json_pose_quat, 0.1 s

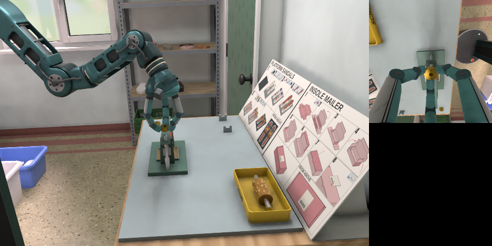R 590 -126 1069, 0 0 -100, -85 52 0, 24, tips 0 -20 152, 18 10 152, -17 10 152. Base. Camera 656 -984 1413, -1 93 -37, 100 0 -4
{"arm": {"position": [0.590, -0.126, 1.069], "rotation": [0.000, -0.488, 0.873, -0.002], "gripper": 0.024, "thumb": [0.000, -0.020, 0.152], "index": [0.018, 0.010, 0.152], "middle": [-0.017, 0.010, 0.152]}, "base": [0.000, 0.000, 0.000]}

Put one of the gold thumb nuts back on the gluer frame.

{"arm": {"position": [0.590, -0.126, 1.065], "rotation": [0.000, -0.487, 0.873, -0.004], "gripper": 0.009, "thumb": [0.000, -0.013, 0.149], "index": [0.008, 0.004, 0.147], "middle": [-0.007, 0.004, 0.147]}}
